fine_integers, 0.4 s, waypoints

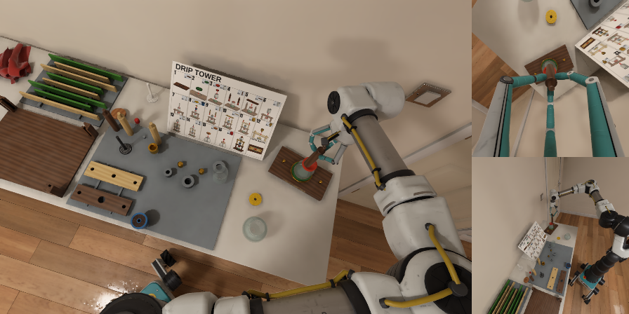R 25 -810 283, 2 -1 -100, 75 -66 2, 20, tips 0 -15 198, 15 9 199, -15 9 199. Base. Camera 36 -342 1001, 20 -33 -92, -69 -71 10
2543,-80988,28255,28427,12941,245,2015,0,-1495,19845,1479,888,19892,-1479,882,19904,0,0,0

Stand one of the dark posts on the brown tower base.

-5228,-85781,21125,29795,9125,135,545,0,-445,19504,-261,33,19200,414,-21,19132,-3,14,-2
